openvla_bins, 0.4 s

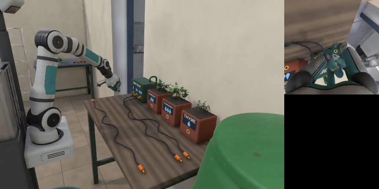R -187 -36 1389, 29 64 71, 49 -74 47, 22, tips 0 31 91, 13 -5 147, -8 -14 107, 2 -9 124, -13 -4 147. Base. Camera 1338, 2 -94 -34

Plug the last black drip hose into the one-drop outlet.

94 130 121 121 72 111 48 128 128 128 128 128 128 128 128 128 128 128 128 128 128 128 128 128 128
